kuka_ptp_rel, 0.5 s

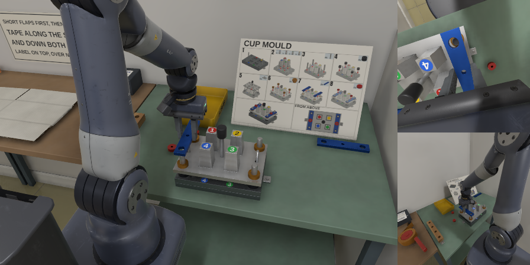R joints 9 16 113 0 51 -9, 372 -48 133, 0 0 -100, 0 100 0, 31. Torso joints 526. Base. Camera -297 -297 681, 76 24 -61, 27 -96 -5

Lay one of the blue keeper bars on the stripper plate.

PTP_REL {A1 -0.51, A2 2.61, A3 0.85, A4 -0.65, A5 -3.18, A6 0.94}
GRIP(0.0)
